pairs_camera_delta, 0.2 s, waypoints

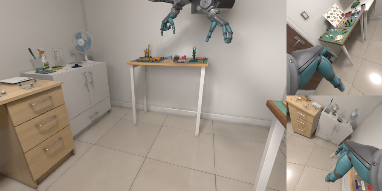R 183 -461 1150, 12 95 27, -79 -8 60, 57, tips 15 -2 124, 16 95 125, 6 44 74, -10 40 66. L 412 -310 872, -5 93 36, -58 -32 75, 96, tips 15 12 123, 21 -106 124, 4 -106 125, -13 -107 122. Base. Camera 1063, -3 -94 -34

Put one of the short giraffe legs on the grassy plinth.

R: position x=-9 y=-1 z=+31 rotation rx=+2.8 ry=+9.1 rz=-6.4 grip=-16 thumb thumb_x=+0 thumb_y=+12 thumb_z=+0 index index_x=+0 index_y=-13 index_z=+0 middle middle_x=+0 middle_y=-1 middle_z=+0 ring ring_x=+0 ring_y=+0 ring_z=+0 | L: position x=+0 y=+0 z=+0 | base forward=+0 left=+0 turn_left=+0.0
